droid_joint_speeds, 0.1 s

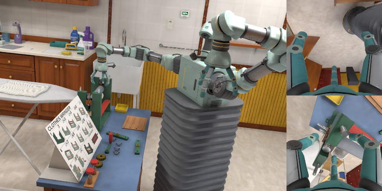R joints 85 74 -78 78 -136 119 80, 448 -584 236, -1 -4 -100, 45 89 -4, 88, tips 0 -53 147, 45 26 147, -44 25 146. L joints 14 130 13 108 -87 125 -112, 271 408 528, 0 0 -100, 0 -100 0, 142, tips 0 82 147, 71 -41 147, -71 -41 147. Torso joints 428. Base. Camera 898 1199 840, -38 -86 -35, -92 37 9

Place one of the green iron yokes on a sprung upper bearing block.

[0.44, -0.02, -0.10, 0.13, -0.28, 0.58, -0.21, 0.39, 0.000, 0.000, 0.000, 0.000, 0.000, 0.000, 0.000, 0.000, 0.000, 0.00, 0.00, 0.00, 0.00, 0.00, 0.00, 0.00, 0.00, 0.000, 0.000, 0.000, 0.000, 0.000, 0.000, 0.000, 0.000, 0.000, 0.000, 0.000, 0.000, 0.00]
